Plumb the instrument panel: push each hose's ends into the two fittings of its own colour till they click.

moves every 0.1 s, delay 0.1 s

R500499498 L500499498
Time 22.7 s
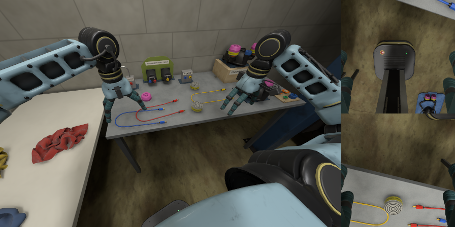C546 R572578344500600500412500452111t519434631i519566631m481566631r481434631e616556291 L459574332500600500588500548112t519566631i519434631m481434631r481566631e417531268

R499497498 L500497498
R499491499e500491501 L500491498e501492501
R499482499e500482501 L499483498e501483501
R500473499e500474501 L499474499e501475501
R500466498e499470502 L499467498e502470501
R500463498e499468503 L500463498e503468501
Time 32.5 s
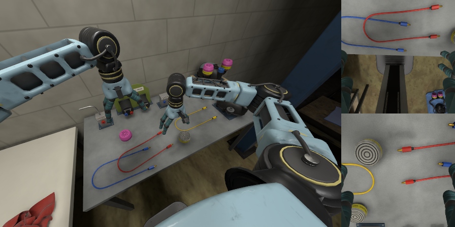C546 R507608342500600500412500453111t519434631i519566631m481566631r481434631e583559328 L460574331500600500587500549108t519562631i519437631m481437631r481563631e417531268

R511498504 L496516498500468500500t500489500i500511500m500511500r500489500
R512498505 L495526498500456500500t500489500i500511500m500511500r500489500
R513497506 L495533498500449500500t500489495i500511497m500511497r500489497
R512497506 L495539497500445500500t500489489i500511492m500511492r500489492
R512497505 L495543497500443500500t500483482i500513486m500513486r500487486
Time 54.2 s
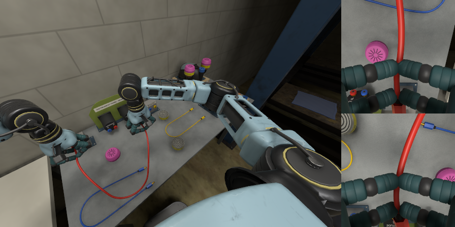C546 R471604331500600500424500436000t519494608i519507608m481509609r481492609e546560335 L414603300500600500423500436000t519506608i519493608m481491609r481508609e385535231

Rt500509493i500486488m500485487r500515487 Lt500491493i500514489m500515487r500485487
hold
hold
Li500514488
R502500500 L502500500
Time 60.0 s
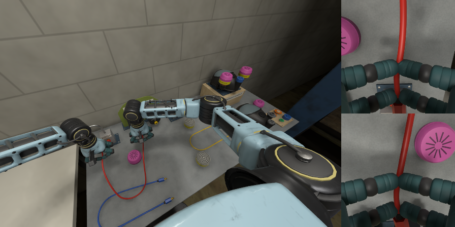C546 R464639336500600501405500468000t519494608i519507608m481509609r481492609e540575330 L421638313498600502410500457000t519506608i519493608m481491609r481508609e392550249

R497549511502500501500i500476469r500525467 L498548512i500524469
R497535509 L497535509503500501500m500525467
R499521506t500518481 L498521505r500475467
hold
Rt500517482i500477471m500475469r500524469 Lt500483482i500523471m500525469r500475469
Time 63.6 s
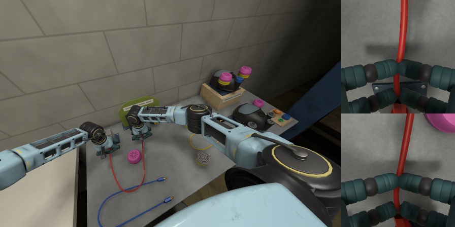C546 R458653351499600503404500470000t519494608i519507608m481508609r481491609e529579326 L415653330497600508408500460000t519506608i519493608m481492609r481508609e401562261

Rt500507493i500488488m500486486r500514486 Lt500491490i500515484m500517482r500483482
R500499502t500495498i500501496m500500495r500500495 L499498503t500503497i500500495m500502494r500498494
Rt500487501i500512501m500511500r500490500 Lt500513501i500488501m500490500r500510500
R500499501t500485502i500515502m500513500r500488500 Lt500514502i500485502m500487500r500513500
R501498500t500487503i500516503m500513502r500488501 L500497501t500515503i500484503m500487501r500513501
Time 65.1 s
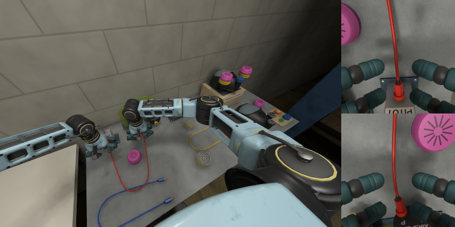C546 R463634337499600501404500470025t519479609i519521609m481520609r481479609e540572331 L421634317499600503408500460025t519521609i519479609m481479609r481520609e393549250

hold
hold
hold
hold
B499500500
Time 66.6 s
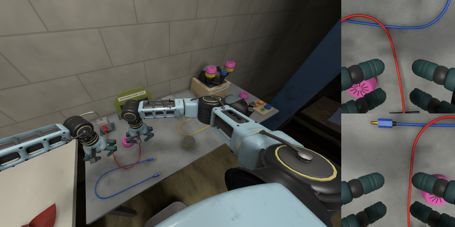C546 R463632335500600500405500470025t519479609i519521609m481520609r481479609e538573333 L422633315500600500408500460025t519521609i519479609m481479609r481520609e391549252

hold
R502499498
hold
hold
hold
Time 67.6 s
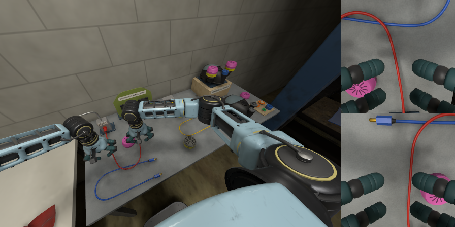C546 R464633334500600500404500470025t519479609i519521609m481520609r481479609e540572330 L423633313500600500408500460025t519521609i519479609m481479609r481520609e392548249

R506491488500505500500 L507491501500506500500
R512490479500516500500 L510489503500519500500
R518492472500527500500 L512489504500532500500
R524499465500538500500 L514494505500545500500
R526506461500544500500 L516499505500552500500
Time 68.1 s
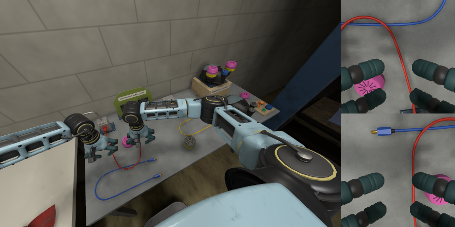C546 R468630328500600500401500489025t519479609i519521609m481520609r481479609e545574331 L426630315500600500402500481025t519521609i519479609m481479609r481520609e393547251

R525514458499548500500 L519506506500557500500
R521520457499549500500 L522510509500558500500
R515526455499550500500e507524489 L527515512501559500500
R509532453500550500500e500527486 L531519514501559500500
R504538452500549500500 L535523516501558500500
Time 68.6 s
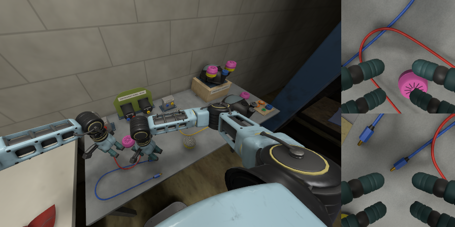C546 R476637311500600500414500551025t519479609i519521609m481520609r481479609e550583328 L433633318500600500417500555025t519521609i519479609m481479609r481520609e399551258

R499542453500547500500 L537526516500556500500
R497544459500540500500 L534528515501547500500
R496543467500531501500 L528527512501537500500
R497537478500520501500 L519523508501523500500
R498528487 L511517504
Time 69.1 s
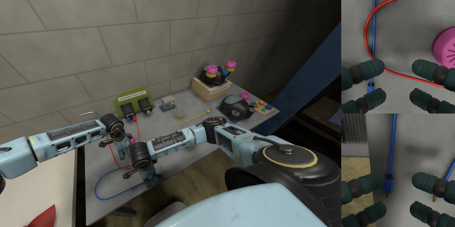C546 R475654295500600500455500589025t519479609i519521609m481520609r481479609e547595319 L446644325500600499469501595025t519521609i519479609m481479609r481520609e409559266

R499517493 L505510501
hold
R500503499
hold
hold
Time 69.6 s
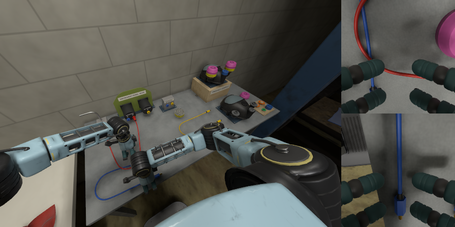C546 R475660293500600500460500592025t519479609i519521609m481520609r481479609e547597317 L448647326500600500475500597025t519521609i519479609m481479609r481520609e410560267

hold
R500504500500499500500
R500510501
R500516501
R500520501
R500518500
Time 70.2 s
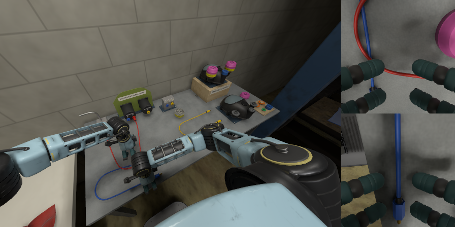C546 R475663294500600500460500591025t519479609i519521609m481520609r481479609e547598316 L448647326500600500475500597025t519521609i519479609m481479609r481520609e410560267

R500514500
R500509499
hold
hold
hold
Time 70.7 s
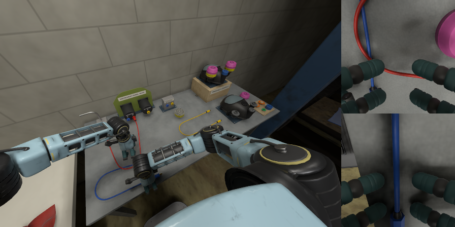C546 R474668294500600500459500591025t519480609i519521609m481520609r481480609e546599316 L448647326500600500475500597025t519521609i519479609m481479609r481520609e410560267

Rt500505500i500495500m500495500r500505500
hold
hold
Rt500504501i500496501m500496501r500504501
Rt500504501i500496501m500496501r500504501
Rt500504501i500496501m500496501r500504501
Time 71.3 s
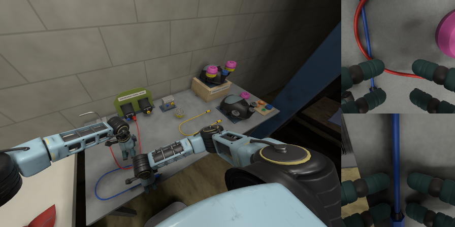C546 R474668294500600500459500591013t519486609i519515609m481515609r481485608e546599316 L448647326500600500475500597025t519521609i519479609m481479609r481520609e410561267

Rt500505500i500495500m500495500r500505500
Rt500505500i500495500m500495500r500505500
Rt500505500i500495500m500495500r500505500
Rt500505500i500495500m500500501r500499500
Rt500505500i500495500m500501500r500499500
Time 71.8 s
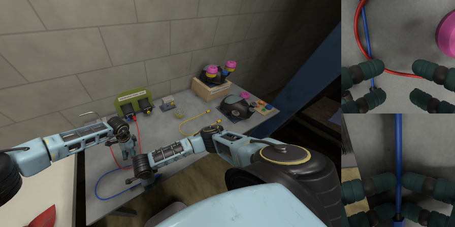C546 R474668294500600500459500591001t519492609i519510609m481510609r481490609e546599316 L448647326500600500475500597025t519521609i519479609m481479609r481520609e410561267

Rt500504496i500493495m500493495r500507495
Rt500512488i500482483m500481483r500519483
R501502500500500499500t500517480i500475469m500475470r500526470
R501500499t500519479i500474467m500474467r500526467e497497503
R501495499m500475468r500525468
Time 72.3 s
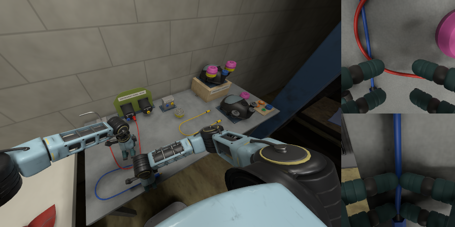C546 R474668294500600500459500591000t519494608i519507608m481508608r481492608e546599316 L448647326500600500475500597025t519521609i519479609m481479609r481520609e410560267

R501488498t500516484i500478474m500476473r500523473
R503477494t500514487i500480479m500479478r500521478
R505468488t500512490i500483484m500481483r500519483 L503500498
R508464482t500510493i500486488m500484487r500515487 L514505491
R510465477t500511492i500484486m500482485r500517485 L527510483e508501505
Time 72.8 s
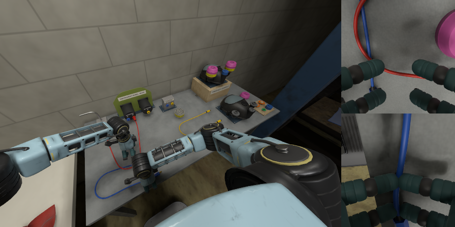C546 R475661292500600500459500591000t519494607i519507607m481509608r481492608e547597318 L448647325500600500475500597025t519521609i519479609m481479609r481520609e411560267

R512469473t500513489i500482482m500480480r500520480 L536516478
R513473472t500514487i500480479m500478477r500522477 L538521476
R512478472t500516484i500478475m500476473r500523473 L534523479
R511483474t500517482i500477471m500475469r500524469 L527524483
R509488479t500517481i500476469m500475468r500525468 L518520489
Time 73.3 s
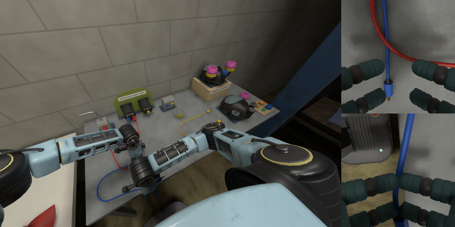C546 R480649282500600500459500591000t519494608i519507608m481508608r481492608e547597317 L461655318500600500475500597025t519521609i519479609m481479609r481520609e415564269

R507492484t500517482i500477471m500476470r500524470 L510516493
R504495489t500515485i500479476m500477475r500522475 L505510496
Rt500513488i500481481m500480479r500520479
Rt500511491i500484485m500483484r500517484
Rt500509493i500487489m500485488r500515488
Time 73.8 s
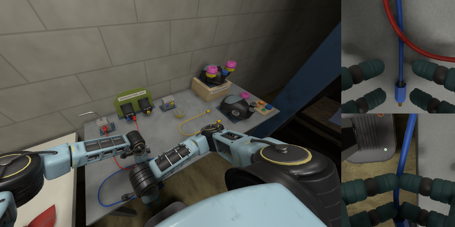C546 R482647277500600500459500591000t519494608i519507608m481508608r481492609e546598316 L465660316500600500475500597025t519521609i519479609m481479609r481520609e417566270

hold
Rm500485487r500515487
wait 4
R500500499
hold
hold
L503502500
L507505502
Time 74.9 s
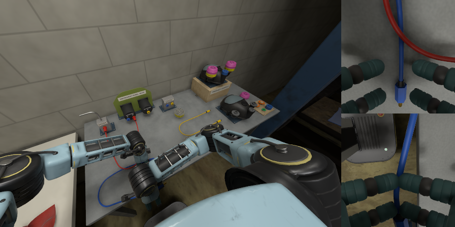C546 R482647277500600500459500591000t519494608i519507608m481509609r481491609e546598316 L465660316500600500475500597025t519521609i519479609m481479609r481520609e418566270

L509511503500501500500
L508516503
L503518501
L498517499
L494512498
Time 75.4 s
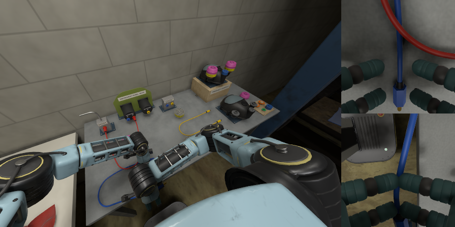C546 R482647277500600500459500591000t519494608i519507608m481509609r481491609e546598316 L467665317500600500476500597025t519521609i519479609m481479609r481520609e421570270

L493508497
hold
hold
hold
L499501499r500500501
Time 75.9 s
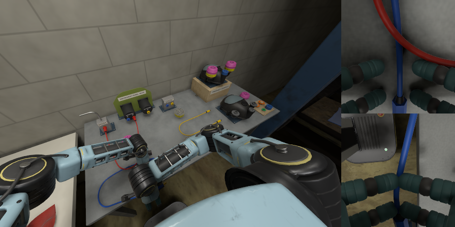C546 R482647277500600500459500591000t519494608i519507608m481509609r481491609e546598317 L465668317500600500476500597024t519520609i519480609m481480609r481520609e421571270

Lt500500501
Lm500500501
Lt500496501i500504501m500505501r500496501
Lt500495500r500495500
Lt500495500i500505500m500505500
Lt500495500i500505500m500505500r500495500
Lt500495500i500505500m500505500r500495500
Lt500495500i500505500m500505500
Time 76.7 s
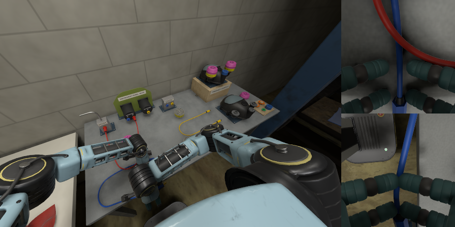C546 R482647277500600500459500591000t519494608i519507608m481509609r481491609e546598317 L465668317500600500476500597012t519514609i519485609m481486609r481514609e421571270

Lt500495500i500504500m500505500r500496500
Lt500496501i500504501m500504501r500496501
Lt500496501i500504501m500499501r500500501
Lt500495500i500505500
Lt500498500i500505500
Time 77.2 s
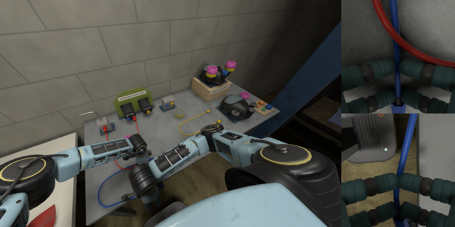C546 R482647277500600500459500591000t519494608i519507608m481509609r481491609e546598317 L465667317500600500476500597002t519508610i519490610m481489609r481511609e421571270

Lt500492493i500512490m500513490r500487490
Lt500485485i500522477m500523477r500477478
Lt500481477i500526465m500527466r500474467
L500500499t500482479i500525467m500526468r500475468
L500495499t500482480i500525468
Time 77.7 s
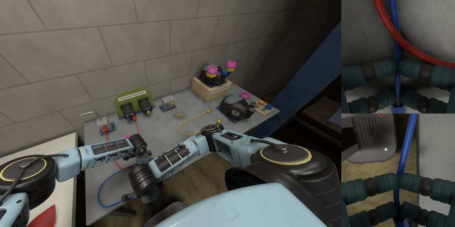C546 R482647277500600500459500591000t519494608i519507608m481509609r481491609e546598316 L465668317500600500476500597000t519506608i519492608m481492608r481509608e421571270

L500488499t500484484i500522474m500524472r500477472
L500480499t500486487i500520479m500522477r500478477
L500475499t500488490i500518483m500519482r500481482
L500476499t500490492i500515487m500516486r500484486
L501480499t500491493i500513489m500515488r500486488
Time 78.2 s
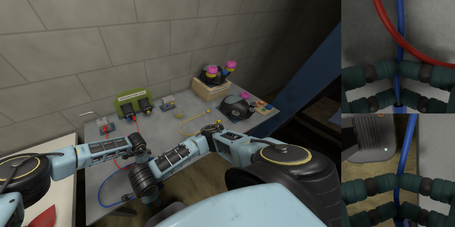C546 R482647277500600500459500591000t519494608i519507608m481509609r481491609e546598316 L465662317500600500476500597000t519506607i519493607m481491608r481509608e418567270

L501487499
hold
hold
hold
hold
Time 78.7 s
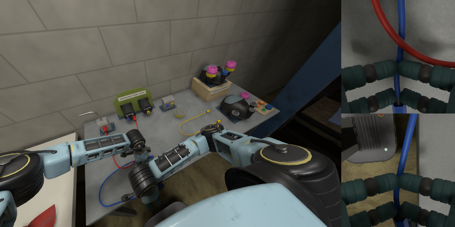C546 R482647277500600500459500591000t519494608i519507608m481509609r481491609e546598316 L465658317500600500476500597000t519506608i519493608m481491609r481509609e417566270

hold
hold
L499500499
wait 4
R500492500 L500490499
R501483500e497494506 L499479498
R502470503e497490509 L496461497
R504459507500499500500e496480516 L492447495
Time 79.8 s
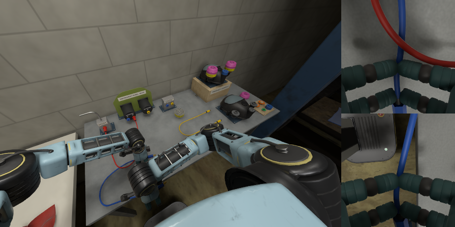C546 R482642277500600500459500591000t519494608i519507608m481509609r481492609e546597318 L464653316500600500476500597000t519506608i519493608m481491609r481509609e415562269

R507450515500496500500t500510492i500485487m500483485r500516485e498464527 L485436491500496500500t500490492i500515487m500516485r500484486
R510445524500491500500t500512490i500483484m500481482r500519482e502446536 L478430486500491500500t500488490i500517484m500519482r500481482
R513445534500480500500t500514487i500481480m500479478r500521478e512438537 L469430482500478500500t500487488i500519481m500521479r500479479
R514447542500469499500t500515485i500479476m500477474r500523474e522443530 L463432479499465500500t500485486i500521477m500523475r500478475
R514453548500459499500t500516483i500477473m500476471r500524471e530451521 L461440478499454500500t500484483i500523473m500524471r500476471
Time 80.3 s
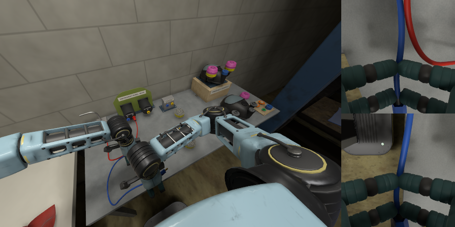C546 R486622287499600500444500583000t519494608i519507608m481509609r481492609e548578330 L455627312500600501458499591000t519506608i519493608m481491609r481509609e403547261

R511458551500453499500t500518481i500476469m500475467r500525467 L461448479499448500500t500482481i500524470m500525467r500475468
R508466552500450500500 L464458482499445500500
R504472552500449500500 L468465485499443500500e482479471
R500478551501449500500 L471472489499443500500
R497481552501448500500 L474477492499443500500
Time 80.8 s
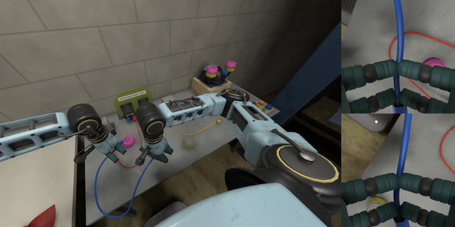C546 R488609308500600499405500531000t519494608i519507608m481508609r481492609e560566334 L441610305500600501408499539000t519506608i519493607m481492609r481509608e393537248

R496485553501449500500 L477482495499444500500
R496489553501451500500 L478486498499446500500
R497492551501457500500 L481490500500452500500
R499494547501463500500 L483493502500460500500
R501497538501472500500 L486496502500470500500
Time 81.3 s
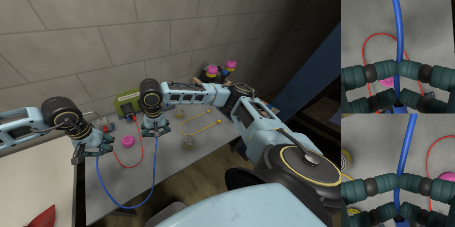C546 R487604329500600499405500468000t519494608i519507608m481508609r481492609e562561334 L433604305500600501405500470000t519506608i519493607m481492608r481509608e390534242

R502498528501481500500 L490498502500479500500
R502499517501489500500 L494499501500488500500
Rt500517482i500477471m500475469r500524469 Lt500483483i500523472m500524470r500476470
Rt500515485i500479476m500477474r500522474 Lt500485486i500521477m500522475r500478475
Rt500513488i500481481m500479479r500520479 Lt500487488i500519481m500520479r500480479
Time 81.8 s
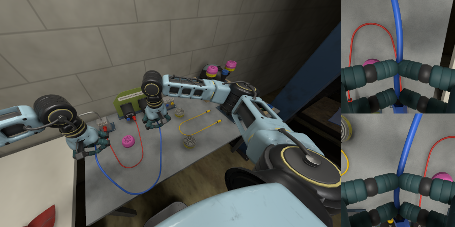C546 R487604337500600500412500452000t519494608i519507608m481509609r481492609e563561334 L430604305500600500412500452000t519506608i519493608m481492609r481509608e390534242

Rt500511491i500484485m500482484r500517484 Lt500489491i500516486m500517484r500483484
Rt500509493i500487489m500485487r500515487 Lt500491493i500513489m500515487r500485487
hold
Lr500485488
hold
hold
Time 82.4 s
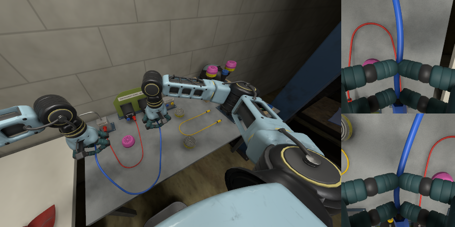C546 R487604337500600500412500452000t519494608i519507608m481509609r481492609e563561334 L430604305500600500412500452000t518506608i519493608m481491609r481509609e390534242

Lr500485487
hold
B501499500
B503497500
B504496500
B504495500
B505494500
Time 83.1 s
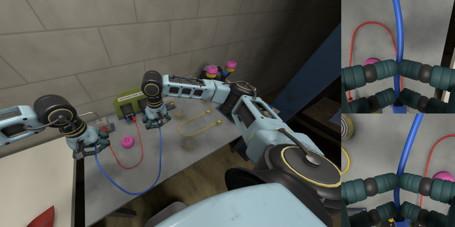C546 R487604337500600500412500452000t519494608i519507608m481509609r481492609e563561334 L430604306500600500412500452000t518506608i519493608m481491609r481509609e390534242

B506493500
B506493500
B506493500
B507492500
B507492500
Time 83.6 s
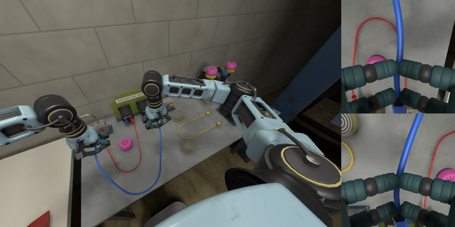C546 R487604337500600500412500452000t519494608i519507608m481509609r481492609e563561334 L430604306500600500412500452000t518506608i519493608m481491609r481509609e390534242

B507492500
B506493500
B506494500
B505495500
B504495500
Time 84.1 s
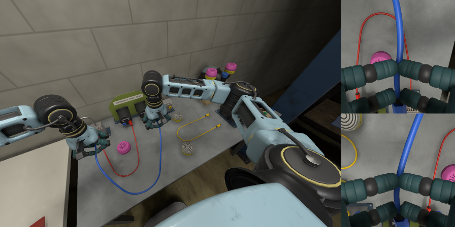C546 R487604336500600500412500452000t519494608i519507608m481509609r481492609e563561334 L430604305500600500412500452000t518506608i519493608m481491609r481509609e389534241

B503496500
B502497500
hold
B501499500
hold
